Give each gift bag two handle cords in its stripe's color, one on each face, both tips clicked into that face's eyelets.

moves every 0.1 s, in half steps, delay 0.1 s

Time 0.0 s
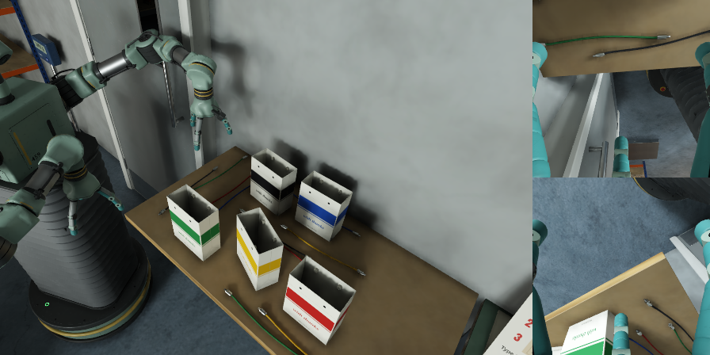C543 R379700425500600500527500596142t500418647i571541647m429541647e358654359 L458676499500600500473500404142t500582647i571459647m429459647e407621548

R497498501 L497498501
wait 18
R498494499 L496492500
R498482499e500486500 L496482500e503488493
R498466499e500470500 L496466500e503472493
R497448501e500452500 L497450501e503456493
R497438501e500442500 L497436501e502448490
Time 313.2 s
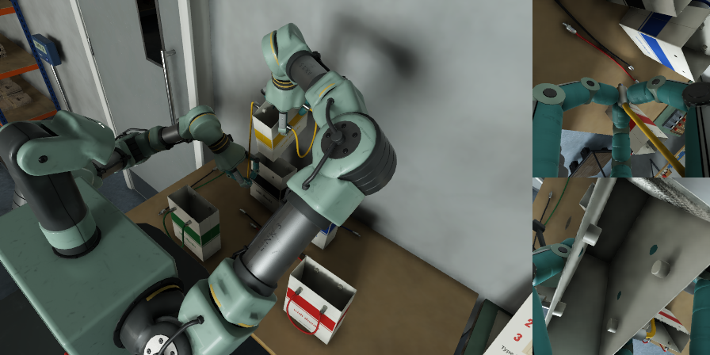C543 R519614434511588545576522439067t500451646i534520646m471522645e533568340 L498676439555584497569457559008t500515633i510494634m491495634e407662453

Lt500483487i479513478m520512479
hold
hold
L491490505503504499500t500485490i481512481m519512482
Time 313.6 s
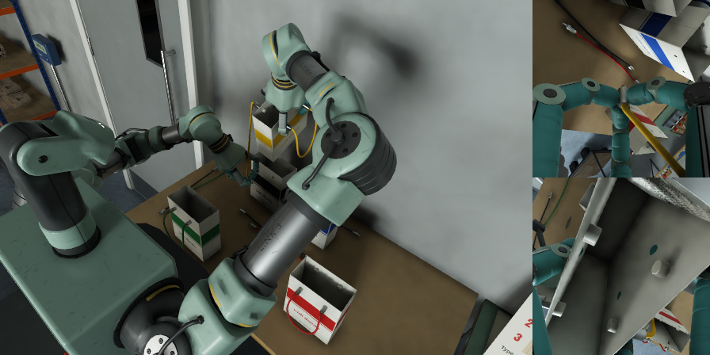C543 R519614434511588545576522439067t500451646i534520646m471522645e533568340 L498676439555584497569457559007t500514632i509494632m493495632e407662453

L481478514504512495500t500489492i485510486m514509487e481500503
L463460533506524490500
L448442548509536484500
L437424561513548477500t500487492i483510486m516510486
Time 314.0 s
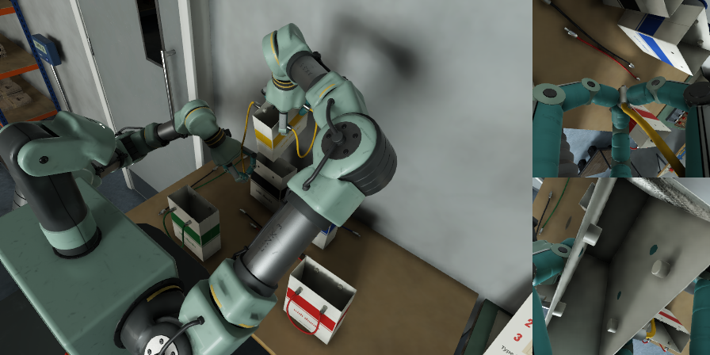C543 R520614434511588545576522439067t500451646i534520646m471522645e533568340 L495672442557582494572453552007t500514632i509494632m493495632e404662454

L437408565520558471500
L451400558527564466500t500486490i481511483m518511483
L471392546531568461500t500484489i480513480m520512480
L492388531537570457500t500482487i478514477m522513477e498462510
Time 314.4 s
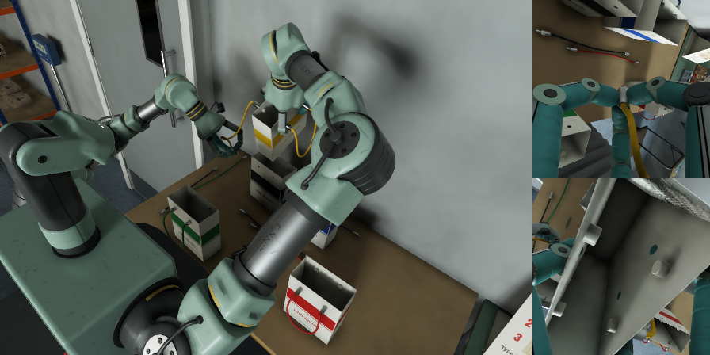C543 R519614434511588545576522439067t500451646i534520646m471522645e533568340 L485657453566573482575437520006t500514632i509494633m493495632e390656457

L508384523541570452500
L517384516545568447500t500484489i479513480m520513480
L520384515548564446500t500488492i483511485m516510486
L520386510549558442500
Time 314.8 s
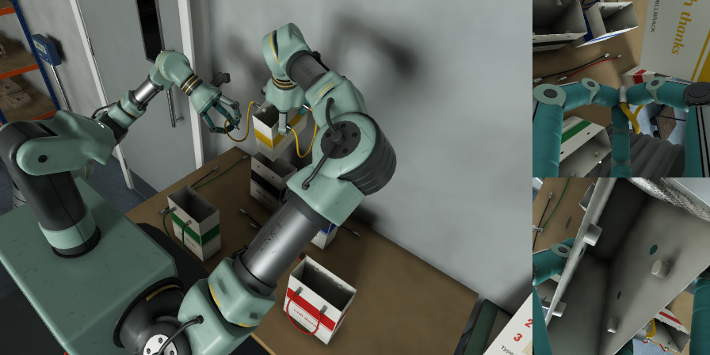C543 R520614434511588545576522439067t500451646i534520646m471522645e533568340 L486637457575558468552419475006t500514632i509494633m493495632e391649458

L523388507549552442500m516510485
L531398497546546445500t500487491m517510485
L541408489544538451500
L550418477539532455500
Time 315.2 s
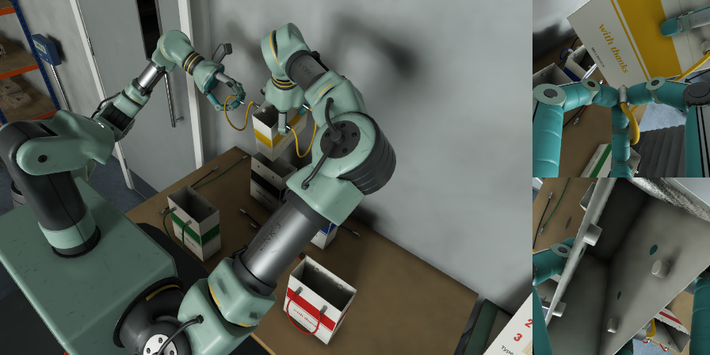C543 R519614434511588545576522439067t500451646i534520646m471522645e533568340 L491618459580542458511420441006t500514632i509494633m493495632e397642460

L558424469536526458500e569480495
L557430465535522462500e569480493
L555436466531518465500
L543446474526514472500
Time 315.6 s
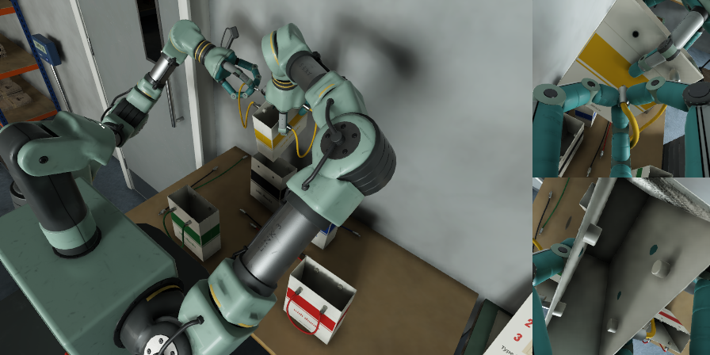C543 R520614434511588545576522439067t500451646i534520646m471522645e533569340 L500605454582532453483435426006t500514632i509494633m493495632e408638459

L532460480519510480500
L518476488512506487500
L508486490
hold
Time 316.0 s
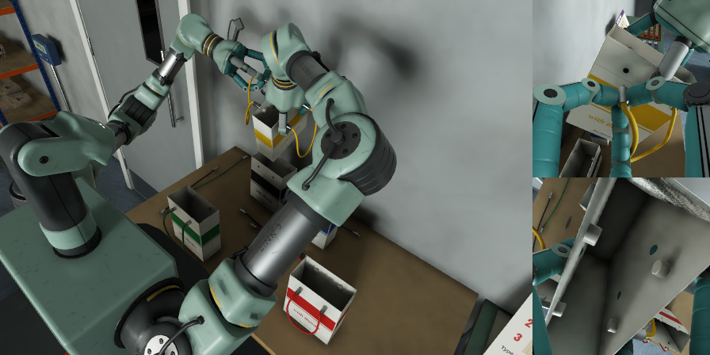C543 R519614434511588545576522439067t500451646i534520646m471522645e533568340 L506599451583528451471447420006t500514632i509494633m493495632e414634458

hold
hold
hold
hold
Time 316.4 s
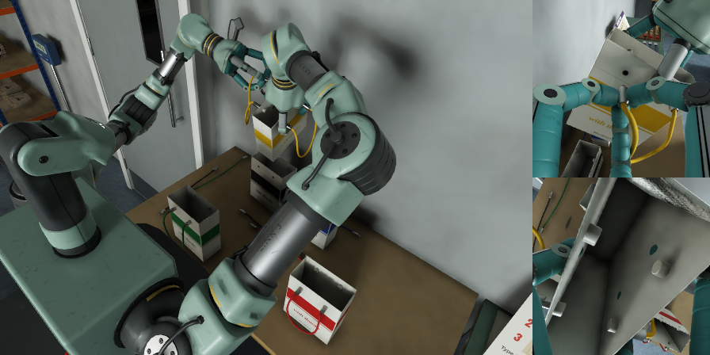C543 R519614434511588545576522439067t500451646i534520646m471522645e533568340 L506598451583527451471447420006t500514632i509494633m493495632e415634458

hold
L500498494
hold
hold
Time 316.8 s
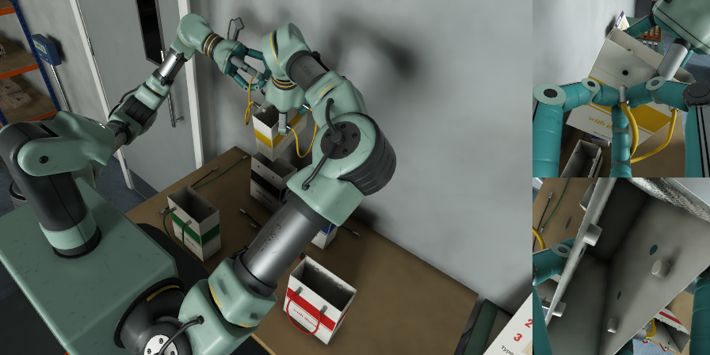C543 R519614434511588545576522439067t500451646i534520646m471522645e533568340 L506599451583527451471447420006t500514632i509494633m493495632e415634458

L500498496
hold
hold
hold
L502498494501502498500
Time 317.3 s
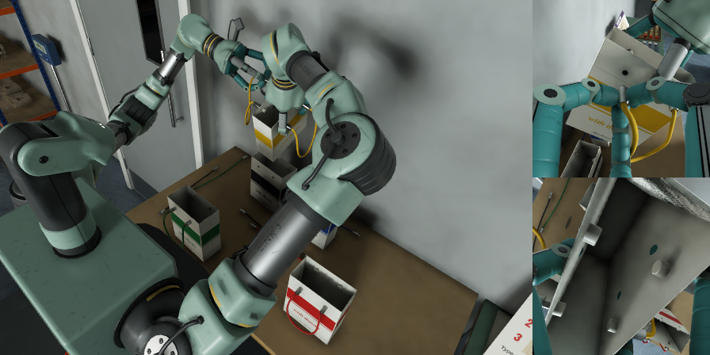C543 R519614434511588545576522439067t500451646i534520646m471522645e533568340 L506599451583527451471447420006t500514632i509494633m493495632e415635458

L506498491499504497500
L513500488495510496500
L519500484493512497500
L521502485493512497500
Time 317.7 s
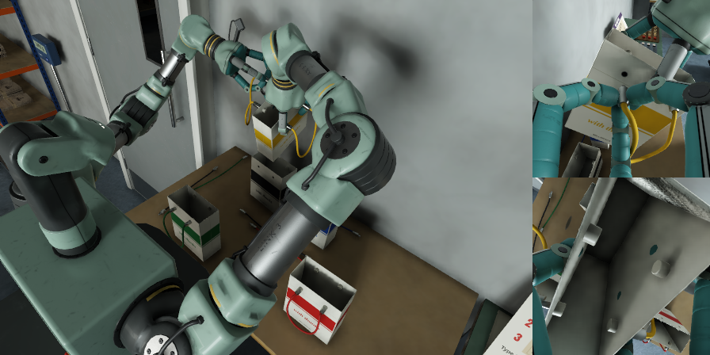C543 R519614434511588545576522439067t500451646i534520646m471522645e533568340 L507599450582526449468447422006t500514632i509494633m493495632e416635458

L519500484494510498500
L516500487
L511500489499504497500
L508500490
